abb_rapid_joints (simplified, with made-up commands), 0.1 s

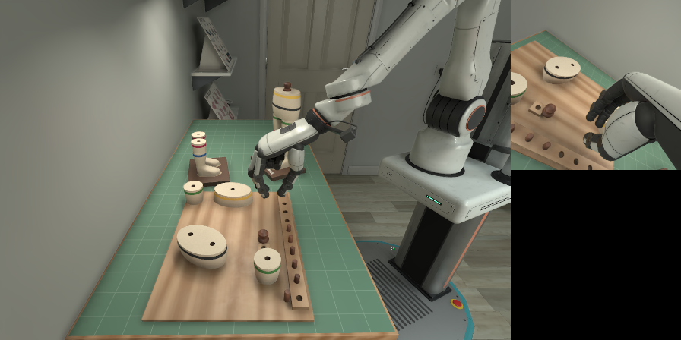R joints -2 10 121 -67 23 74, 642 -33 109, 7 -3 -100, 90 -43 8, 20, tips 21 46 176, 34 88 178, 9 87 178, -14 57 92, -30 55 84. Torso joints 531. Base. Camera 910 464 492, -34 -80 -50, -92 39 1
MoveAbsJ [-1.7,10.2,121.4,-66.8,23.4,74.5], v10, fine, tool0;
g_MoveTo 20.2;
Set_thumb [21.0,45.9,176.4];
Set_index [33.8,87.6,178.2];
Set_middle [8.9,87.2,177.5];
Set_ring [-13.7,57.4,91.9];
Set_little [-30.2,55.0,84.0];
Set_torso [530.5];
Set_base [0.0,0.0,0.0];

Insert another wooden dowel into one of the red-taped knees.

MoveAbsJ [-7.5,10.3,123.5,-72.0,26.5,83.0], v300, fine, tool0;
g_MoveTo 21.3;
Set_thumb [21.1,44.8,176.6];
Set_index [33.8,88.2,178.3];
Set_middle [8.9,87.8,177.7];
Set_ring [-13.7,57.5,93.5];
Set_little [-30.0,55.7,84.9];
Set_base [0.0,0.1,0.0];
